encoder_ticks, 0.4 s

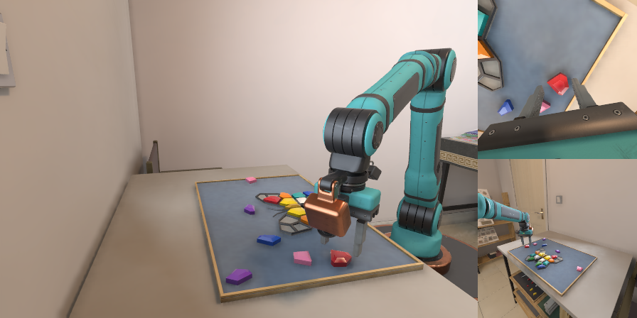R joints -29 18 89 0 73 -2, 734 365 46, 0 -1 -100, -51 86 -1, 55. Camera 1084 787 355, -30 -92 -26, -95 31 0
1723,2251,3064,2044,2875,2029,55

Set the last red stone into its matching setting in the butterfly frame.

1722,2254,3076,2044,2860,2031,55
